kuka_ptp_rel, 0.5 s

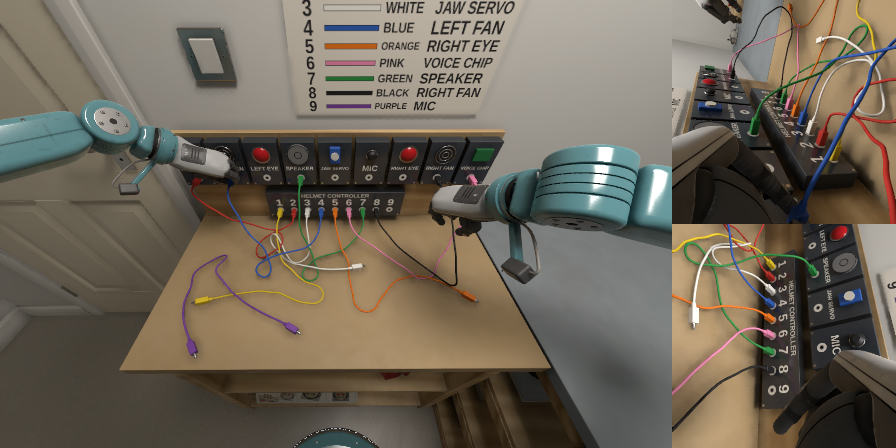R joints 96 63 -81 135 53 -73 22, 486 -219 171, 32 -33 -89, 70 71 -1, 11, tips 16 28 124, 15 66 125, 6 43 74. L joints 111 53 -107 83 127 -40 -90, 643 255 164, 58 -1 -82, 1 100 0, 0, tips 16 -35 124, 16 -60 126, 6 -36 72. Torso joints 239. Base. Head 0 46. Camera 177 0 494, 70 0 -72, 0 -100 0

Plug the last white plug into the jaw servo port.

R: PTP_REL {A1 -3.59, A2 -35.96, A3 -10.21, A4 -10.70, A5 -16.24, A6 -31.45, A7 31.68}
R: GRIP(10.7)
L: PTP_REL {A1 19.45, A2 9.63, A3 -14.43, A4 24.68, A5 -22.89, A6 4.66, A7 40.56}
L: GRIP(9.6)
L: SET_thumb({thumb_x -0.2, thumb_y 8.6, thumb_z 0.2})
L: SET_index({index_x 0.0, index_y -5.9, index_z -0.1})
L: SET_middle({middle_x 0.1, middle_y -5.5, middle_z 2.0})
SET_torso({t1 -1.3})
